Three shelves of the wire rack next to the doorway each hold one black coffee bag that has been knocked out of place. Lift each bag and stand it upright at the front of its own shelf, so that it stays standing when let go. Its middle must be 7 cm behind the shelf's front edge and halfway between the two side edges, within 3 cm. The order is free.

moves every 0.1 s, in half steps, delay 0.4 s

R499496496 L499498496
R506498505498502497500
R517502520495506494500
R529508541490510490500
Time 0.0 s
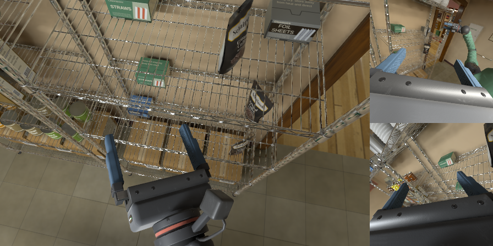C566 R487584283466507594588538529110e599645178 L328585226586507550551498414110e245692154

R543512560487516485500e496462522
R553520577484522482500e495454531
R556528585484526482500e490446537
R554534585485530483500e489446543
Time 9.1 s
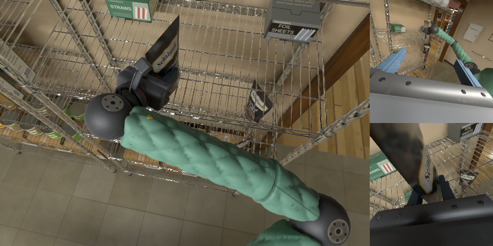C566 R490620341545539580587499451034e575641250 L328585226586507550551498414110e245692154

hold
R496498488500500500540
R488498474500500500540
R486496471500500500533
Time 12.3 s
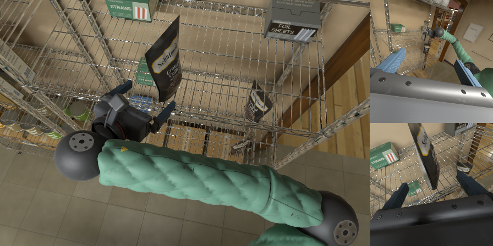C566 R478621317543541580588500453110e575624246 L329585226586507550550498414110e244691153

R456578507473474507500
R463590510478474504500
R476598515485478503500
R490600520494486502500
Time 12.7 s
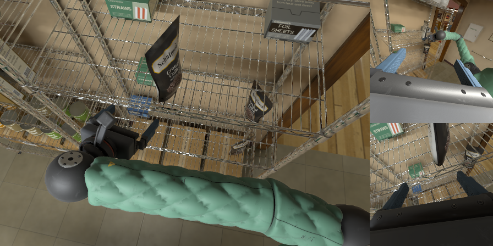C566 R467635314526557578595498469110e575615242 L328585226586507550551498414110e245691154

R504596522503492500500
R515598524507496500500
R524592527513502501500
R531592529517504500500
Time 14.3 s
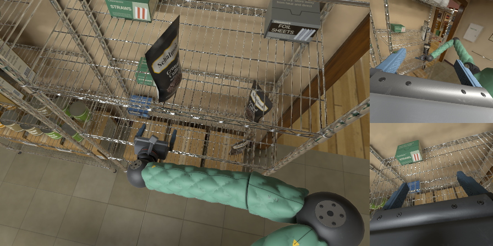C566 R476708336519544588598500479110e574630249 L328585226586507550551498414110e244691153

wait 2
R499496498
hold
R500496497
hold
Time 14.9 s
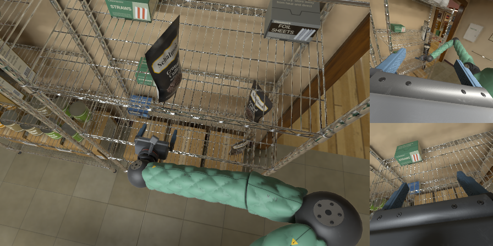C566 R476708336519544588598500479110e574630249 L328585226586507550551498414110e244691153

R501498502503500500500
R500504517507502500500
R497512537514504499500
R489520560522510499500
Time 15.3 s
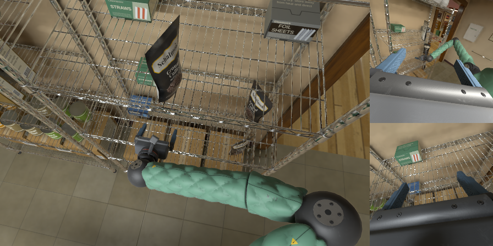C566 R476708336519544588598500479110e574630249 L328585226586507550551498414110e244691153

R478520572526514498500
R470518571526516498500
R461512565524516500500e449666542
R451508562524518500500
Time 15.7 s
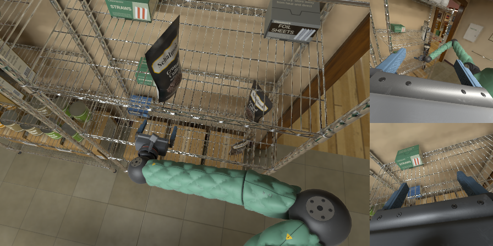C566 R475710344523535591597502475110e572644254 L328585226586507550551498414110e244691153

R442502564525518497500
R438504564523520498500 L498498494
R432504569523522498500
R429502569522524496500
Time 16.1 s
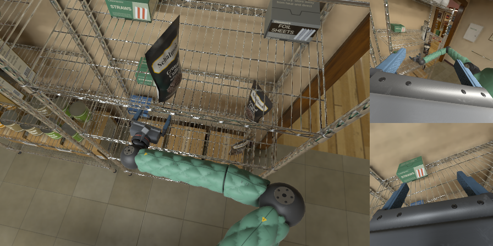C566 R467715361535518592593507464110e562678263 L329585226586507550551498414110e244691153

R432500569522528496500
R445496567519532496500
R473492559515534497500
R507488547509536499500 L501496492
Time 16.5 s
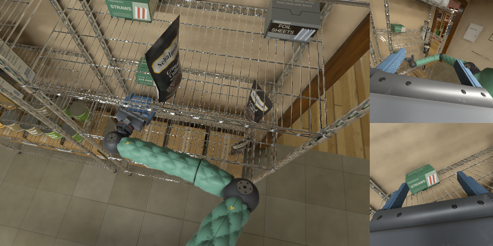C566 R453716376550502587586512450110e539706272 L328585226586507550551498414110e244691153

R539486534501536502500
R566484519496536505500
R589482507493536507500
R600480499491534511500e503486508
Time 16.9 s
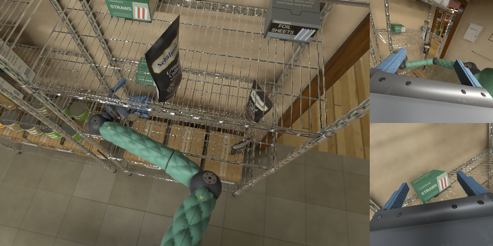C566 R446716389568493573573516434110e519716279 L328585226586507550551498414110e244691153

R604480494489532513500e506498498
R605480491491532514500e487538482
R606482490491532514500e465572471
R606484490492532516500e450574475
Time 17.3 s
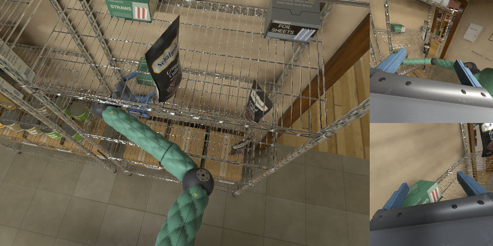C566 R465713393587500550549516414110e514715283 L329585226586507550551498414110e244691153

R608482489492532516500e443560482
R609482488492532516500e440544492
R608484486495534516500e437530501 L498498494
R605488485496534515500e435518510
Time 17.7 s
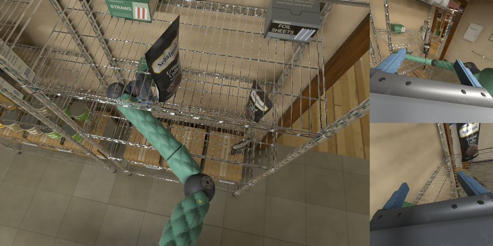C566 R488710392595513527525513404110e511725277 L328585226586507550551498414110e244691153

R604492484497534512500e436506517 L499496496
R602498481495536511500e439496522
R596502480495536511500e441486528
R595508478497536510500e446478531
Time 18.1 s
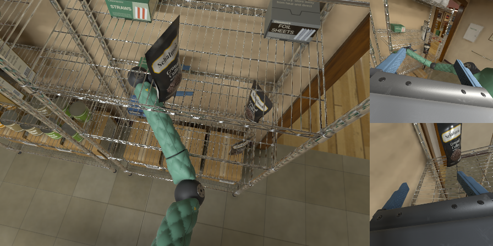C566 R512707389596527502499510401110e502733275 L328585226586507550551498414110e244691153

R591512476499536508500e451468535
R583516475497536507500e457460536
R573518475496534505500e464454539
R561518478496528505500e471454535
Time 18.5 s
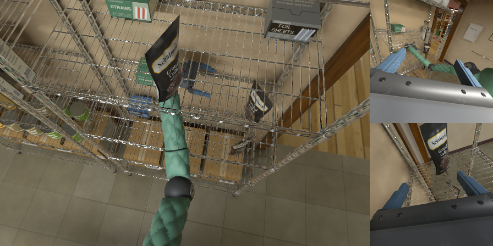C566 R535709385590535475471505404110e492732279 L328585226586507550551498414110e244691153

R544514483497520502500e479458530
R526506488498512501500e485466523
R510498493500506500500
hold
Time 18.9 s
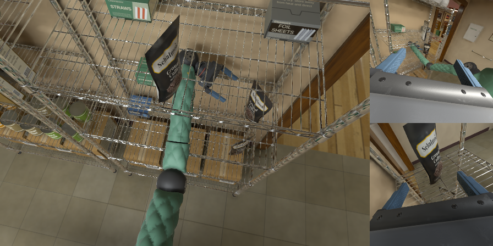C566 R551714380579538452448501414110e486725285 L328585226586507550551498414110e244691153

hold
hold
L501498494
hold
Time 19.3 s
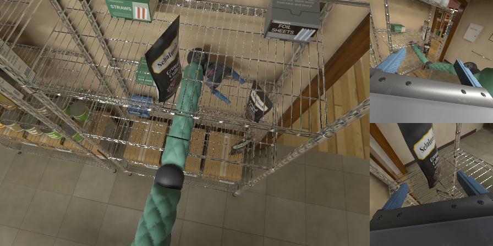C566 R555716379576538447443500418110e485722287 L328585226586507550551498414110e244691153

hold
R501494494
hold
hold
hold
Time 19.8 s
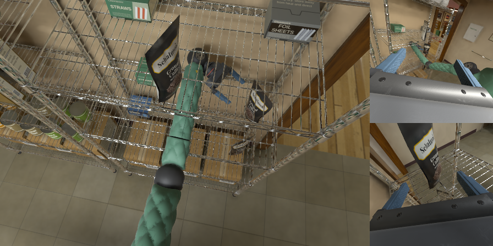C566 R555716379576538447443500418110e485722287 L329585226586507550551498414110e244691153

R510498490e487490509
R523502481500502500500e481492508
R533504474500504500500e483494507
R541504468500506500500e486494505
R544506466500506500500e483492507
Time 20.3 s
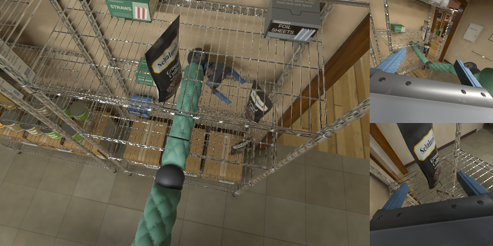C566 R555715379576538447443500418110e485722287 L328585226586507550551498414110e244691153

R547506466502506499490e480488510
R544506466502506499500e485488511
R543506467500506500478e491488509
R536506471500504500500e492486513
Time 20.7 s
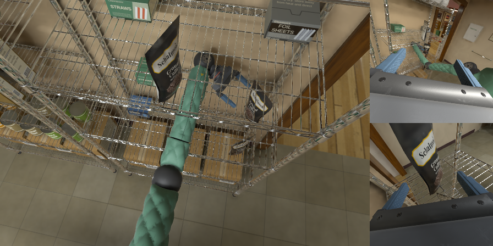C566 R563717373574538445440500420110e482724287 L329585226586507550551498414110e244691153

R528502480500504500500e489480513
R513498488e493482510
hold
R499496496
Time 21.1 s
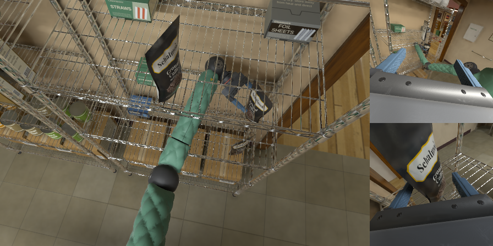C566 R573720367571538441437500423082e479723288 L328585226586507550551498414110e244691153

R501496494500500500460
R501496494500500500460
R499496496500500500460
R499496498500500500473
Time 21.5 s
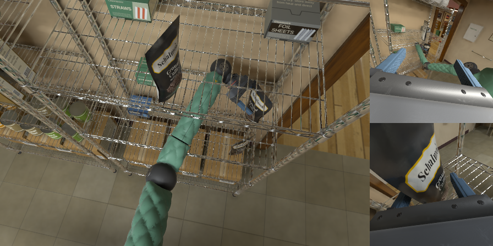C566 R576720365571538440436500424082e477722288 L328585226586507550551498414110e244691153

hold
R500496497
hold
hold
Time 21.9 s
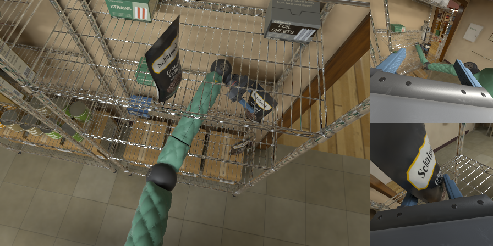C566 R576720365571538440435500424048e478722288 L328585226586507550551498414110e244691153

hold
hold
hold
R499486496502500499490
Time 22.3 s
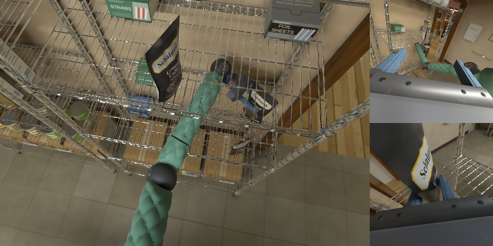C566 R576720365570538440435499424034e478722288 L328585226586507550551498414110e244691153

R499474496502500499490
R499460496502500499490
R499454496
R499458496
R499466496
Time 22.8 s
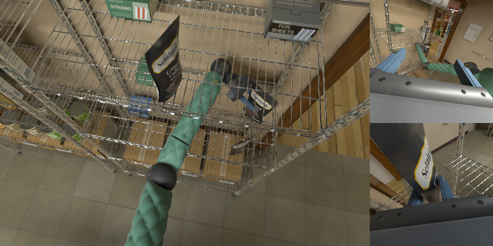C566 R576718365570538440435500424031e478722289 L329585226586507550551498414110e244691153

R499480496500500500504
hold
hold
R499494498
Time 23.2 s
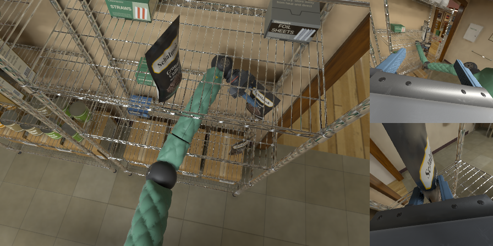C566 R576711365571538440435500424031e478720290 L328585226586507550551498414110e244691153

hold
R499494496
hold
hold
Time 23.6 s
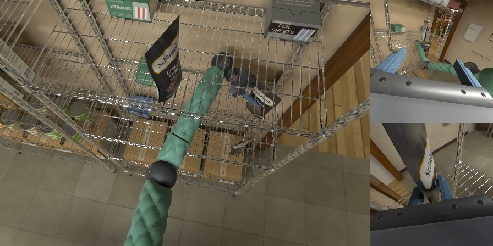C566 R576710365570538440435500424031e478719290 L329585226586507550551498414110e244691153

hold
hold
hold
R498494497
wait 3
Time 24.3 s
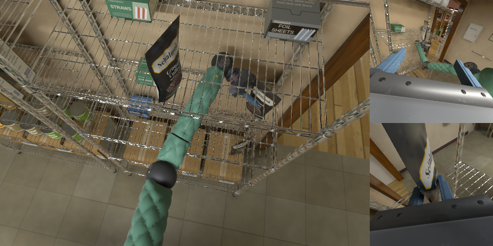C566 R576710365570539440435500424031e478719290 L329585226586507550551498414110e244691153

R483496490500494500500
R464496484500488500500
R446494480499484498500
R436494477499480498500
R422496475499476498500e423556462
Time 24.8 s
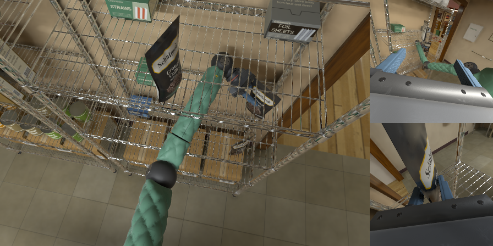C566 R574710364571539442437500422031e476721289 L329585226586507550551498414110e244691153

R416494472499476498500
R409494470500474500500
R408496468500472500500
R409496467499472498500
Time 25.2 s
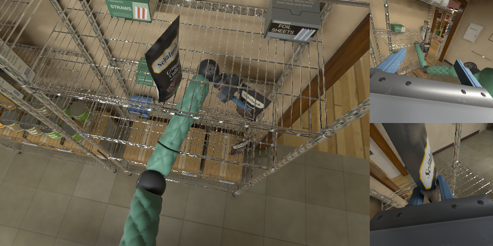C566 R561711360580538453449500414031e462734281 L328585226586507550551498414110e244691153

R406498469499472498500
R409496470499472498500
R405496470499472498500
R405496467500472500500
